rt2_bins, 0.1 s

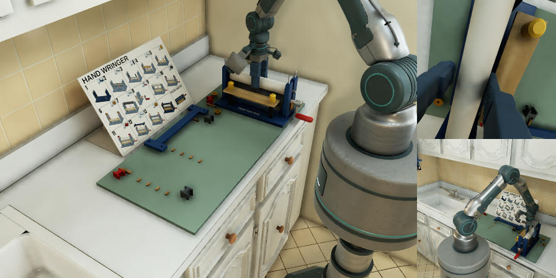R 414 -400 125, 0 0 -100, 36 93 0, 49. Base. Camera 290 936 852, 18 -78 -60, -98 -22 -2

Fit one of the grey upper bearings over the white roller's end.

0 128 128 134 128 128 128 97 128 128 128
